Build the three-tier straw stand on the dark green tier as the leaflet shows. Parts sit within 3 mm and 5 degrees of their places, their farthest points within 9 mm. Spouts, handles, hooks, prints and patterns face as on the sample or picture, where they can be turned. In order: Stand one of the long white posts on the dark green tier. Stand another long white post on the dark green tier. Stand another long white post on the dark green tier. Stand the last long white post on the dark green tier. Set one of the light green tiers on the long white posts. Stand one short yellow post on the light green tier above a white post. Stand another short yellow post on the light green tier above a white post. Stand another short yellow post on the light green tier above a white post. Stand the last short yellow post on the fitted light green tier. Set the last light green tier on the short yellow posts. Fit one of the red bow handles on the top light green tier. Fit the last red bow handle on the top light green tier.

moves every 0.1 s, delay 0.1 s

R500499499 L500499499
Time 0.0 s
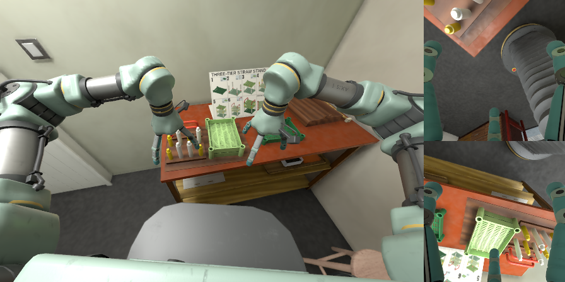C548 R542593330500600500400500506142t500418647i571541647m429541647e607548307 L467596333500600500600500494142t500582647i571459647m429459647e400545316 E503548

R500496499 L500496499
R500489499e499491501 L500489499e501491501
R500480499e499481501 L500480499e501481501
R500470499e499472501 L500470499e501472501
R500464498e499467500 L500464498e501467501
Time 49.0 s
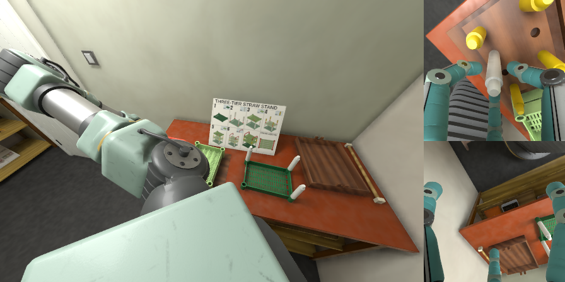C546 R608593237500600500462500592142t500418647i571541647m429541647e616548169 L424648359500600500526500597040t500528646i524486646m476486646e406530325 E567546

hold
Lt500496500i498502500m503502500
Lt500489500i491506500m510505500
Lt500489500m510505500
Li493504500m507504500
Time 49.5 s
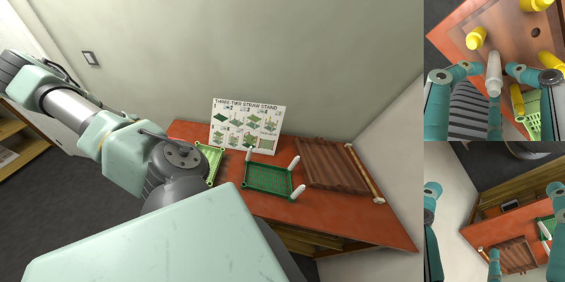C546 R608593237500600500462500592142t500418647i571541647m429541647e616548169 L424648359500600500526500597023t500519647i518490646m483490647e406530325 E567546

Lt500492497i490505496m511506495
Lt500481489i476513484m524514483
Lt500471481i465520470m535520470
Lt500471480i464520469m535520469
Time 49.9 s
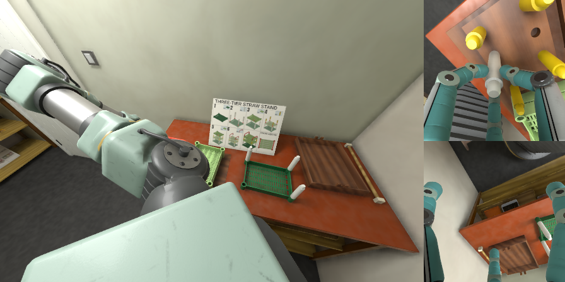C546 R608593237500600500462500592142t500418647i571541647m429541647e616548169 L424648359500600500526500597016t500515645i515492645m486492645e406530325 E567546

L499497499
L499490498t500472482i465520470
L499480498t500473482
L500465498
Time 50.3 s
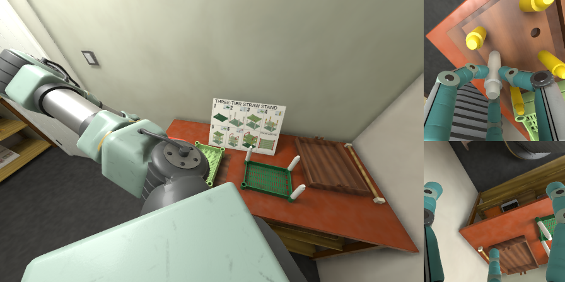C546 R608593237500600500462500592142t500418647i571541647m429541647e616548168 L424646359500600500526500597015t500515645i514492645m486492645e406529324 E567546

L502453500
L515447504
L532448509
L550458513e518475512
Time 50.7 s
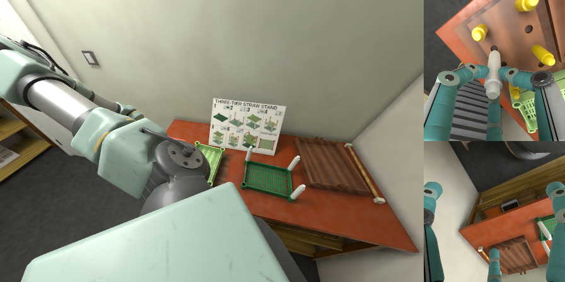C546 R608593237500600500462500592142t500418647i571541647m429541647e616548169 L426634360499600500526500597015t500515645i514492645m486492645e409518320 E567546

L563470515
L571482515
L575490513
L576495509
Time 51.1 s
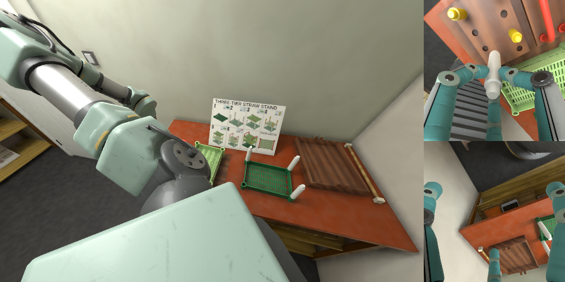C546 R608593237500600500462500592142t500418647i571541647m429541647e616548169 L444625365499600500526500597015t500515645i514492645m486492645e416514329 E567546

L577497504e526513543
L578499499e527520544
L578499496
L577500492
